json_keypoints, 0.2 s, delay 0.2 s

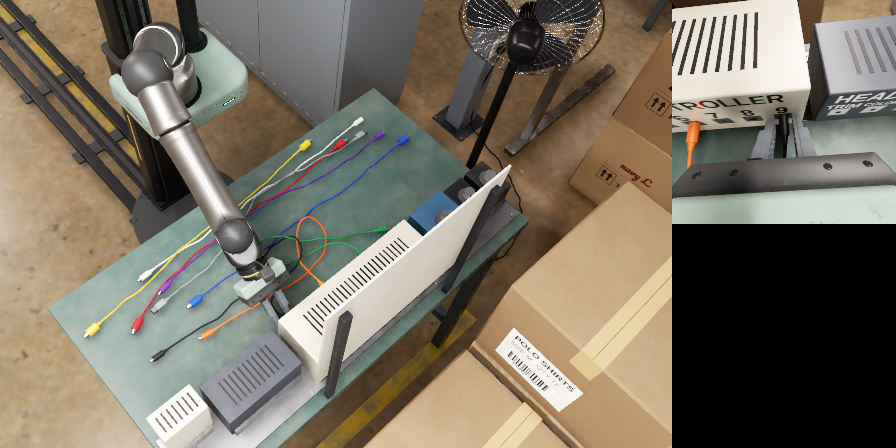R 748 -211 960, 68 0 -73, 0 -100 0, 21. Camera 1180 -584 2336, -33 39 -86, 68 73 7
{"arm": {"points": [666.5, -210.9, 1047.5, 748.2, -190.5, 959.6, 748.1, -231.7, 959.6]}}

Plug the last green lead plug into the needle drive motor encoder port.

{"arm": {"points": [638.7, -196.2, 1085.3, 716.9, -165.9, 997.0, 721.7, -206.9, 996.9]}}
